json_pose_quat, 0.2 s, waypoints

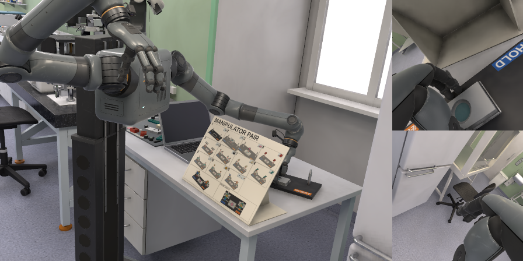R 338 -447 532, 0 0 -100, 98 -19 0, 96, tips 17 -13 122, 29 106 123, 6 107 125, -18 107 121. L 549 337 34, 0 0 -100, 13 99 0, 63, tips 17 -7 124, 27 -86 125, 6 -87 125, -13 -42 61. Base. Camera 813 -1224 715, -37 88 -31, 91 41 7
{"right": {"position": [0.338, -0.447, 0.532], "rotation": [0.003, -0.771, -0.637, -0.001], "gripper": 0.096, "thumb": [0.017, -0.013, 0.122], "index": [0.029, 0.106, 0.123], "middle": [0.006, 0.107, 0.125], "ring": [-0.018, 0.107, 0.121]}, "left": {"position": [0.549, 0.337, 0.034], "rotation": [0.001, 0.064, 0.998, 0.002], "gripper": 0.063, "thumb": [0.017, -0.007, 0.124], "index": [0.027, -0.086, 0.125], "middle": [0.006, -0.087, 0.125], "ring": [-0.013, -0.042, 0.061]}, "base": [0.000, 0.000, 0.000]}

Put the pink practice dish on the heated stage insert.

{"right": {"position": [0.338, -0.446, 0.532], "index": [0.029, 0.106, 0.124]}, "left": {"position": [0.549, 0.337, 0.038], "gripper": 0.064, "index": [0.027, -0.087, 0.125], "ring": [-0.013, -0.041, 0.065]}}
